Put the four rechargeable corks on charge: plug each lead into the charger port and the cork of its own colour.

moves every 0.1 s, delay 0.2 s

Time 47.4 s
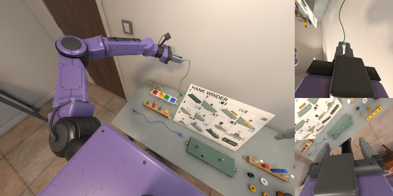C555 R616586257500600500549500413094e624556177 L553588380595532497508484598011e435553335

L476421487504503486500
L479434489504503487500
L484448491503503490500
L490469495
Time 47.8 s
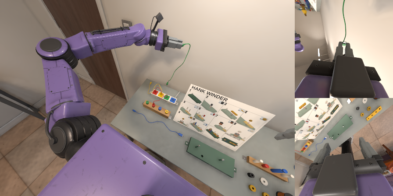C555 R616586257500600500549500413094e624556177 L545563376598517496508478597011e424552330

hold
L499495500500500499500
L500499500
hold
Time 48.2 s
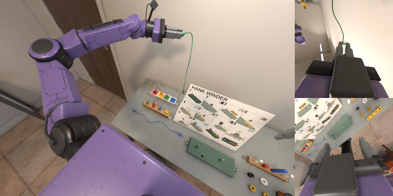C555 R616586257500600500549500413094e624556177 L542552374599510494509476597011e420552328

hold
hold
hold
hold
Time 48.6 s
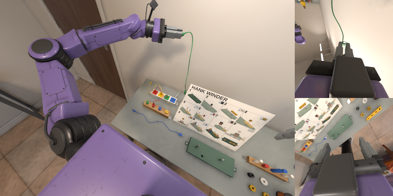C555 R616586257500600500549500413094e624556177 L542552374599510494508476597011e419552328

hold
hold
hold
hold
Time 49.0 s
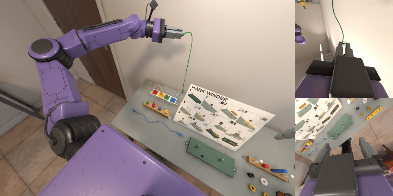C555 R616586257500600500549500413094e624556177 L542552374599510494508476597011e419552328

hold
hold
hold
hold
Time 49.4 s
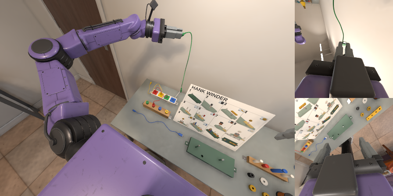C555 R616586257500600500549500413094e624556177 L542552374599510494508476597011e419552328

hold
hold
hold
hold
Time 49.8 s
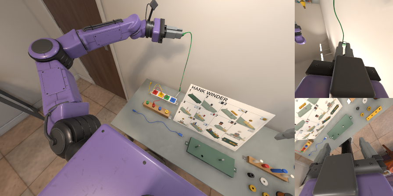C555 R616586257500600500549500413094e624556177 L542552374599510494508476597011e419552328

hold
hold
hold
hold
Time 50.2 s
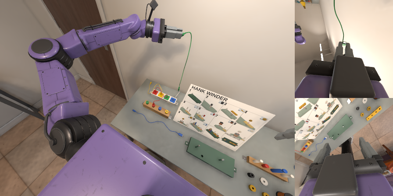C555 R616586257500600500549500413094e624556177 L542552374599510494508476597011e419552328

hold
hold
hold
hold
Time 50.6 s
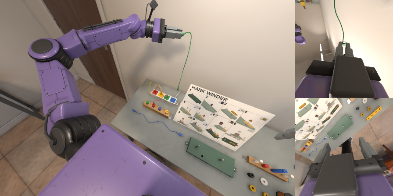C555 R616586257500600500549500413094e624556177 L542552374599510494508476597011e419552328

hold
hold
hold
hold
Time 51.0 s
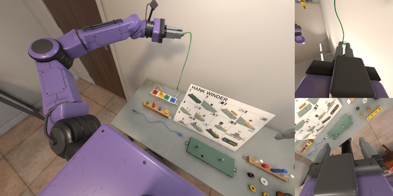C555 R616586257500600500549500413094e624556177 L542552374599510494508476597011e419552328

hold
hold
hold
hold
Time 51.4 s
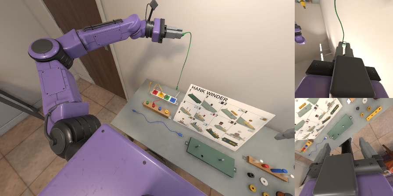C555 R616586257500600500549500413094e624556177 L542552374599510494508476597011e419552328

hold
hold
hold
hold
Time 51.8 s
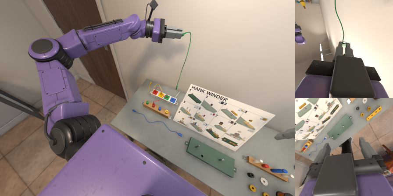C555 R616586257500600500549500413094e624556177 L542552374599510494508476597011e419552328

hold
hold
hold
hold
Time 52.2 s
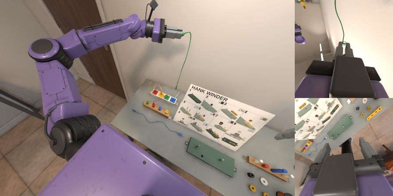C555 R616586257500600500549500413094e624556177 L542552374599510494508476597011e419552328

hold
hold
hold
hold
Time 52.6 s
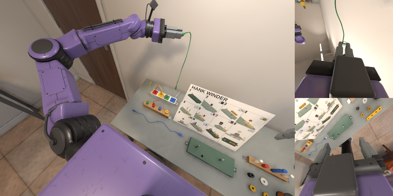C555 R616586257500600500549500413094e624556177 L542552374599510494508476597011e419552328

hold
hold
L493499487500503500500
L485499472500506500500
L474499452500510500500
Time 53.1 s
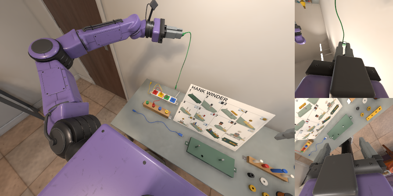C555 R616586257500600500549500413094e624556177 L542552374599510494508476597011e419552328

L465500437500514500500
L460500427500516500500
L458500423500518500500
L459501422500518500500
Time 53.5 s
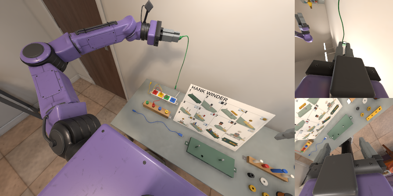C555 R616586257500600500549500413094e624556177 L536552363599510486516476596011e412554324

L462501421500518500500
L469504418500518500500
L478507416500518500500
L491513415500519500500
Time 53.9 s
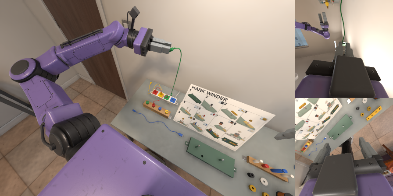C555 R616586257500600500549500413094e624556177 L523552339595509469532476591011e399564315

L502521418500518500500
L508536429500518501500
L508552443500518501500
L503567462500518501500
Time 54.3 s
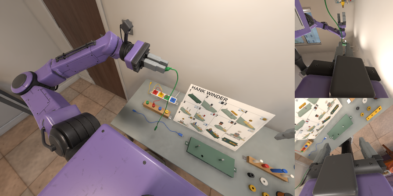C555 R617586257500600500549500413094e624556177 L519556313587509452549475584011e395573311

L497577478500518500500
L491581491500517500500
L487583499501515502500e518493519
L483583504504510508500
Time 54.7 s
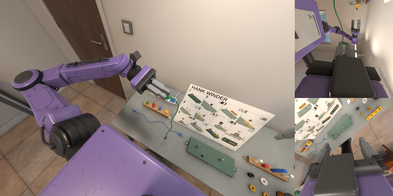C555 R616586257500600500549500413094e624556177 L520574298576510436564476573011e397571313

L479584507508505514500
L474584509511500518500
L470583511512498520500
L468583512512497521500
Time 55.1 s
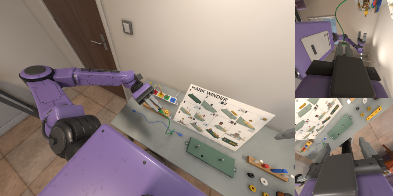C555 R616586257500600500549500413094e624556177 L516596298567513427573477564011e400570317

L467582514513497521500
L467582514513498521500
L467581514513498521500
L466581514513498521500
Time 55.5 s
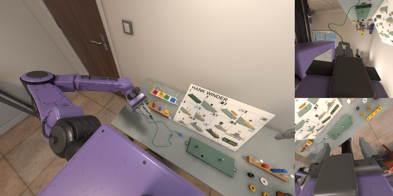C555 R617586257500600500549500413094e624556177 L506626302563538432576486563011e398574314

L465581515513497521500
L465579516511497518500e515496517
Re500500500 L466575516509498515500e520498520
L471561514
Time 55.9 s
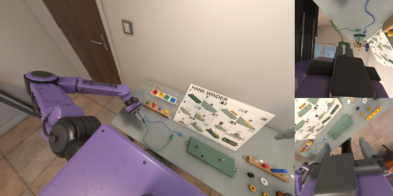C555 R616586257500600500549500413094e624556177 L496651306554559440577495564011e399574316

L477545512
L486528507
L493516504
L498508501
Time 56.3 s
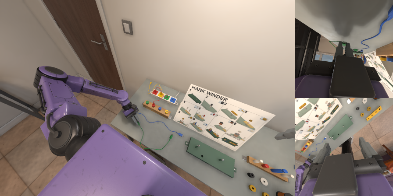C555 R616586257500600500549500413094e624556177 L487671310546569445576500565011e405574321

hold
hold
hold
hold
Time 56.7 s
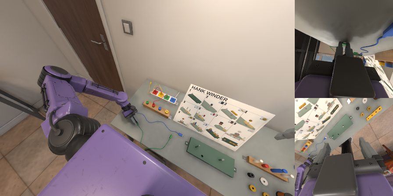C555 R616586257500600500549500413094e624556177 L484677312546570446576500565011e406575323

hold
hold
L500500500500500500525
hold
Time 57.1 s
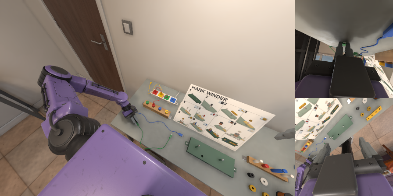C555 R616586257500600500549500413094e624556177 L484677312546570446576500565011e406575323

hold
hold
L499498501
L495489506
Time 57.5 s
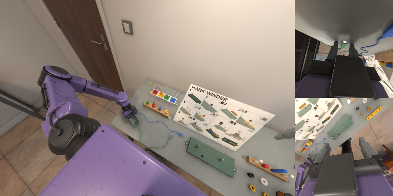C555 R616586257500600500549500413094e624556177 L484677312546570446576500565036e406575323

L491479511500501500500
L489474510500510500500
L490475506500522500500
L492480501500533500500
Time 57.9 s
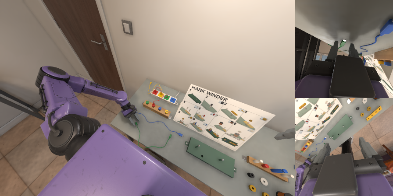C555 R616586257500600500549500413094e624556177 L483674313546570446576500565036e404575321

L494484499500539500500e538483530
L495487498500542500500e542485530
L495488497500543500500e545487528
L495488497500543500500e546487525
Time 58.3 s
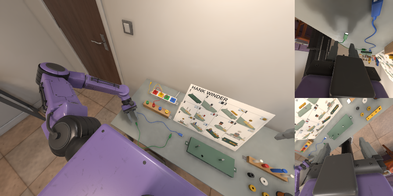C555 R616586257500600500549500413094e624556177 L480667315530571436591500541036e408571325

L495488497500543500500e547488522
L496488498500543500500e545488518
L497489499500543500500e546490516
L497490499500543500500e545491513
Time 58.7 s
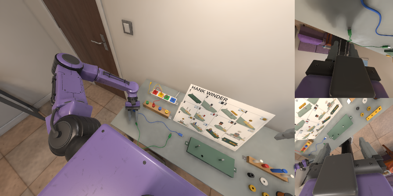C555 R616586257500600500549500413094e624556177 L478663314498571429600499496036e422567333

L498490499500543500500e542489510
L498491499500543500500e542491508
L500490500500542500500e541491505
L501491501500542500500e541490503
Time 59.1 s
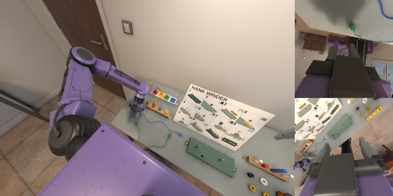C555 R616587257500600500549500413094e624556177 L477660313466571438587499451036e436564337

L503492501500542500500e538493502
L503495501501543500500e539493500
L505497500501543500500e538497499
L506501500500543500500e538500498
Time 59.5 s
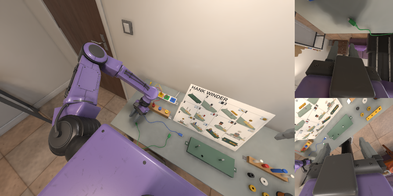C555 R616586257500600500549500413094e624556177 L477657314442571460556499417036e449560339

L507503501500543500500e534503498
L508505501500543500500e533506497
L507507502500542500500
L507509502500542500500
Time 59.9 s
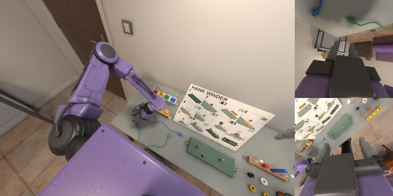C555 R616586257500600500549500413094e624556177 L479657314430571491512500401036e460560339

L507510503500541499500e523510496
L506516501500532499500e518515498
L505522500500520499500e514520499
L504520499e511518499
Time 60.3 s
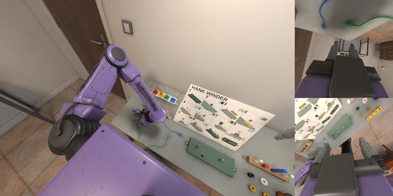C555 R616586257500600500549500413094e624556177 L481659315433571523467500406036e470562337

hold
L501505499500501500500
hold
hold
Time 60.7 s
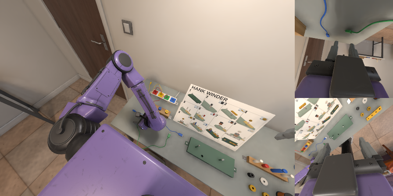C555 R616586257500600500549500413094e624556177 L483665314439571534451500413036e473567337

hold
L499501501498505498500
L499502501497510497500
L499502500495515495500
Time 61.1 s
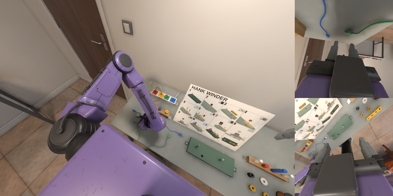C555 R616586257500600500549500413094e624556177 L483666314439571535450500413036e474568337

L499503499494518494500
L499503499493519493500e474504506
L499504499493520493500
L499504499493520493500
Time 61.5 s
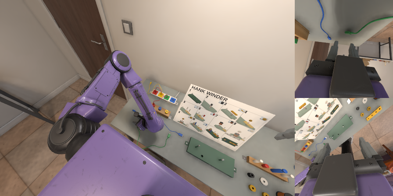C555 R616586257500600500549500413094e624556177 L483666314447575539440498420036e470568338

L499504499493520494500
L500504499493520494500e468506503
L500504499493520494500
L500506498493520493500
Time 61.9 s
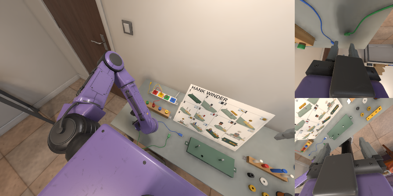C555 R616587257500600500549500413094e624556177 L483667314460581543426498433036e461569340

L499507498493518494500
L497513498495513495500
L497518498e489513500
L497520498499503499500e498515500
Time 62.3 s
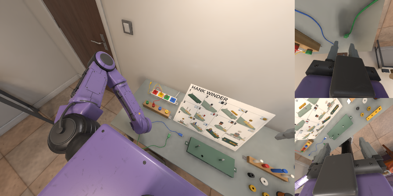C555 R616586257500600500549500413094e624556177 L482669314476587543412499453036e451570340

L499517499
hold
L500505500
hold
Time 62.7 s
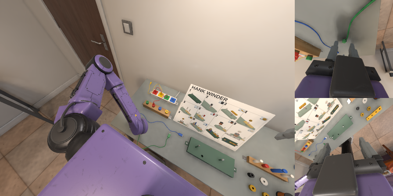C555 R616586257500600500549500413094e624556177 L482675313481589542409500459036e448575340

L499501500500500500464
hold
L500500500
hold
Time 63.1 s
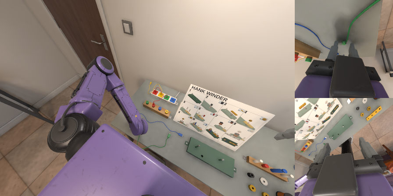C555 R616587257500600500549500413094e624556177 L482676313481589542409500459034e449576340

hold
hold
L504488507
L507476514500498499500
L511470519499490493500e469477496
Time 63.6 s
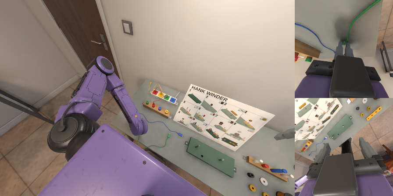C555 R616587257500600500549500413094e624556177 L482676313481589542409500459011e449576340

L512471520499481486500
L512477519499472480500
L512480518499468476500
L512482518499466475500
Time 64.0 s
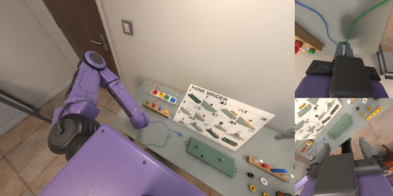C555 R616587257500600500549500413094e624556177 L485668319484590539414507449011e442569339

L512483519499465474500e452503482
L513484519499465474500
L513484520499465474500
L512484520499465474500
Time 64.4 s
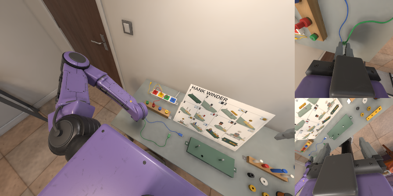C555 R616586257500600500549500413094e624556177 L489662324495594534443526422011e427567335

L512484521499465474500
L512485521499465474500
L512485522499465475500
L512486523499466475500
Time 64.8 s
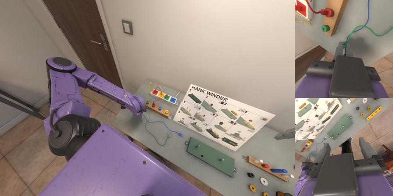C555 R616586257500600500549500413094e624556177 L493657331509594534485535407011e415569329

L512486524499466474500
L511488525499465474500
L511489526499465474500
L511491526499465474500
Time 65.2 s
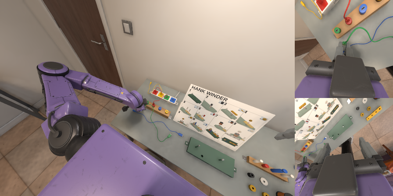C555 R616586257500600500549500413094e624556177 L496653337519591538524533409011e408571324

L511494526498465474500
L510501523499465474500
L508510518499467475500
L505521511499475481500
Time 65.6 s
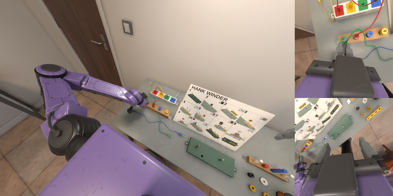C555 R616586257500600500549500413094e624556177 L500650346529584547568516429011e406572323

L503526506499485488500e512510508
L501522503
hold
hold
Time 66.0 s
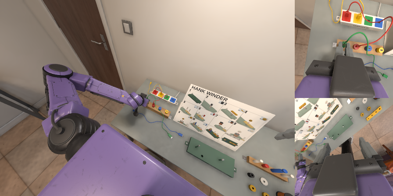C555 R616586257500600500549500413094e624556177 L501655350531578554586500450011e409574325

hold
hold
L500503499
L501505499
L501507499
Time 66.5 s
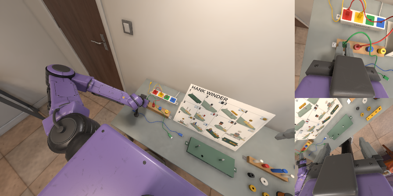C555 R616586257500600500549500413094e624556177 L502657350532578554587499450011e410575326

L500508499
L500509500
L500510500
L499511499500500501500
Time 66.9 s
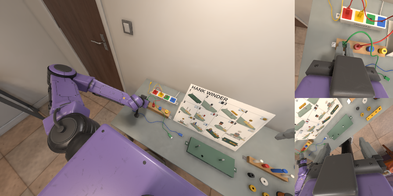C555 R616586257500600500549500413094e624556177 L502659350531578554587500450011e411576327

L499513499
L500512500
hold
hold
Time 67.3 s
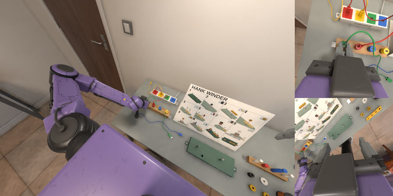C555 R617586257500600500549500413094e624556178 L502661350532577556587500450011e413577328

hold
hold
L499505500
L499501499
L500500499
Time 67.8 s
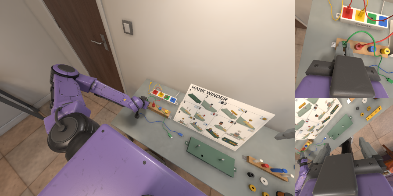C555 R617586257500600500549500413094e624556178 L502661351532576556587501450011e413577329

L500500499498500501525
hold
hold
L500499500
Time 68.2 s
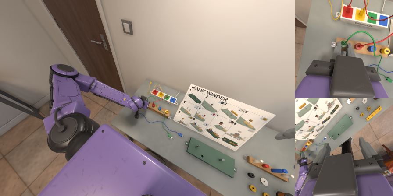C555 R616586257500600500549500413094e624556177 L502661350531578555587500450034e412576327

L500498499
L500490491
L503481481498499500500
L516477468490494499500
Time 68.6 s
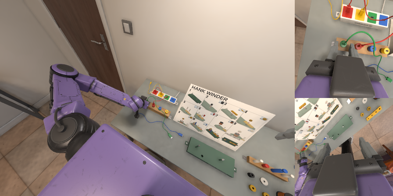C555 R616586257500600500549500413094e624556177 L502661350531578554587500450036e412576328

L531478459480489499500
L546484455471484499500e553483529
L555489455465481499500e561483529
L559492455463480499500e565488524
